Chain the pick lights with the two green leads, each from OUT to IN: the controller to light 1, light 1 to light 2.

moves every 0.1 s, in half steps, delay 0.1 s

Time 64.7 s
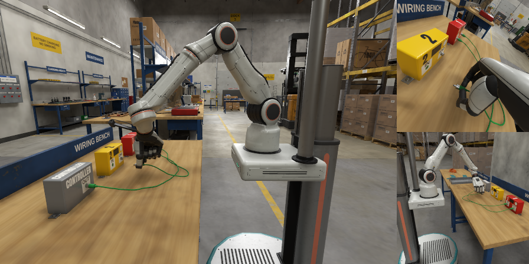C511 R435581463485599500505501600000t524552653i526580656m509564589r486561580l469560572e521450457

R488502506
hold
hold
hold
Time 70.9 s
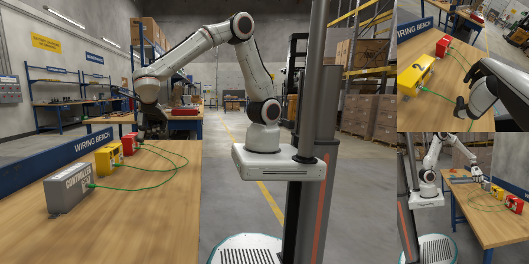C511 R441552464479598502511500599030t523531657i523602658m509562605r486557594l469555585e539439463

hold
hold
hold
hold
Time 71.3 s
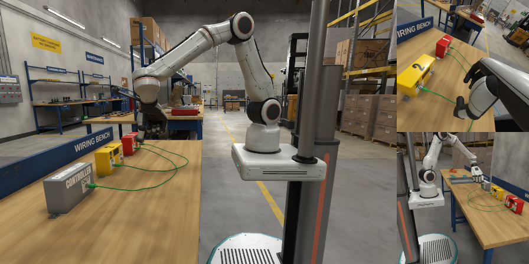C511 R441552464479598502511500599030t523531657i523602658m509562605r486557594l469555585e539439463

hold
hold
hold
hold
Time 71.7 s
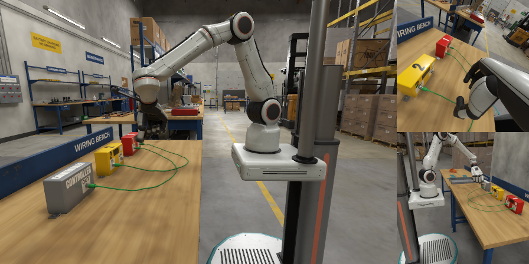C511 R441552464479598502511500599030t523531657i523602658m509562605r486557594l469555585e539439463

done
